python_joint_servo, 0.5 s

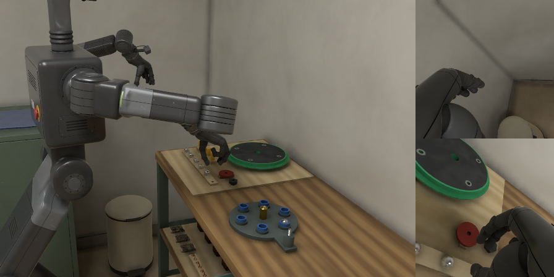R joints 85 39 -105 123 -143 87 -73, 432 -136 81, 4 -1 -100, 96 -26 4, 28, tips 15 25 124, 24 68 125, 6 68 125, -10 40 66, -21 39 60. L joints 32 80 -18 123 56 -92 64, 400 429 224, 0 0 -100, -85 -53 0, 96, tips 15 12 123, 21 -106 124, 4 -106 125, -13 -107 122, -28 -104 102. Torso joints 356. Base. Camera -252 -1316 668, 46 82 -35, 88 -48 3
right.servo_j([1.475, 0.680, -1.832, 2.138, -2.497, 1.512, -1.279])
right.gripper.move(0.028)
right.move_thumb(0.015, 0.025, 0.124)
right.move_index(0.024, 0.068, 0.125)
right.move_middle(0.006, 0.068, 0.125)
right.move_ring(-0.010, 0.040, 0.066)
right.move_little(-0.021, 0.039, 0.060)
left.servo_j([0.559, 1.397, -0.309, 2.150, 0.981, -1.598, 1.114])
left.gripper.move(0.096)
left.move_thumb(0.015, 0.012, 0.123)
left.move_index(0.021, -0.106, 0.124)
left.move_middle(0.004, -0.106, 0.125)
left.move_ring(-0.013, -0.107, 0.122)
left.move_little(-0.028, -0.104, 0.102)
torso.move(0.356)
base.move(0.000, 0.000, 0.000)

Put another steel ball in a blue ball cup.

right.servo_j([1.461, 0.603, -1.841, 2.120, -2.526, 1.485, -1.309])
right.move_little(-0.022, 0.039, 0.059)
left.servo_j([0.560, 1.396, -0.309, 2.150, 0.980, -1.600, 1.114])
